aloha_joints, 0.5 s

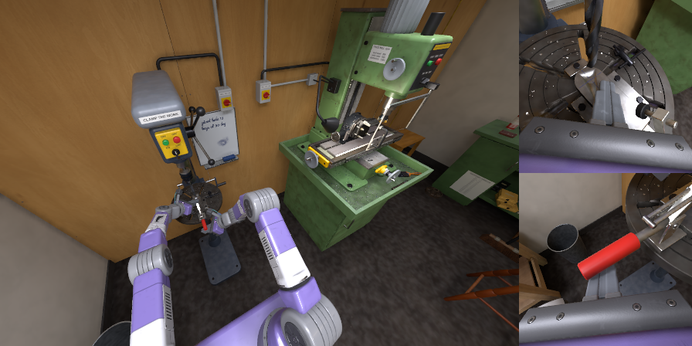R joints -5 64 -11 91 89 37 33, 568 8 976, 34 72 -61, 90 -43 0, 0. L joints -5 83 -18 39 67 38 83, 744 5 1010, 53 -62 -58, -76 -64 -1, 0. Torso joints 371. Camera 41 -39 1815, 64 -33 -69, -46 -89 0
[-0.083, 1.449, -0.312, 0.679, 1.177, 0.671, 1.456, 0.00, -0.080, 1.112, -0.193, 1.591, 1.553, 0.645, 0.569, 0.00, 0.371]

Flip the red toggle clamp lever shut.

[-0.082, 1.473, -0.329, 0.653, 1.160, 0.679, 1.486, 0.00, -0.286, 0.986, -0.363, 1.541, 1.222, 0.693, 1.032, 0.01, 0.370]
